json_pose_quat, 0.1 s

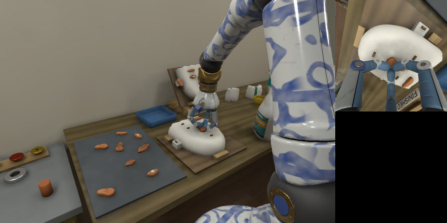R 430 -215 70, 1 -1 -100, 99 -14 2, 7, tips 0 -11 130, 10 7 130, -9 5 131. Base. Camera 43 309 431, 68 -60 -42, -66 -75 1
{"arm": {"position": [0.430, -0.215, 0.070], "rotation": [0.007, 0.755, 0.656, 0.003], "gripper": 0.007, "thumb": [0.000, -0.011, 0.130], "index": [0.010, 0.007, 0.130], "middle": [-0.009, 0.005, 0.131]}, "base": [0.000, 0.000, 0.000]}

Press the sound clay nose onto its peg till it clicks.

{"arm": {"position": [0.429, -0.215, 0.053], "rotation": [0.002, 0.755, 0.655, 0.001], "gripper": 0.000, "thumb": [0.000, -0.008, 0.131], "index": [0.005, 0.003, 0.130], "middle": [-0.004, 0.002, 0.129]}}
